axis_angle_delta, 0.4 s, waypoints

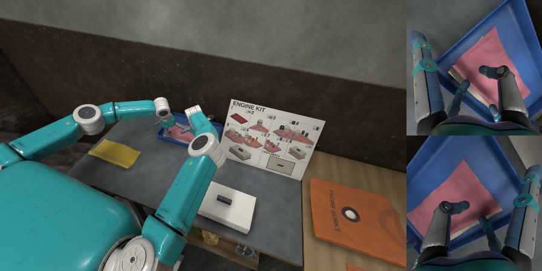R 664 -137 55, 31 0 -95, -93 -19 -31, 27, tips 0 -20 123, 95 0 109, 0 21 123, -97 0 108. L 651 33 53, 32 6 -95, 93 17 32, 27, tips 0 20 123, 93 0 111, 0 -20 123, -97 0 108. Base. Camera 31 -405 782, 64 25 -72, 39 -92 3

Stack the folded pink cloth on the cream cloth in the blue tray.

right position: 0.2 0.0 0.6; rotation: 0.43 -0.90 0.00 0.6; gripper: 2.7; thumb: 0.0 0.0 -0.1; index: 0.1 0.0 -0.1; middle: 0.0 0.0 -0.1; ring: 0.0 0.0 0.0
left position: 0.1 0.0 0.6; rotation: -0.40 -0.92 0.00 0.4; gripper: 2.7; thumb: 0.0 0.0 0.0; index: 0.3 0.0 -0.3; middle: 0.0 0.0 0.0; ring: 0.1 0.0 0.0
base: 0.0 0.0 0.0
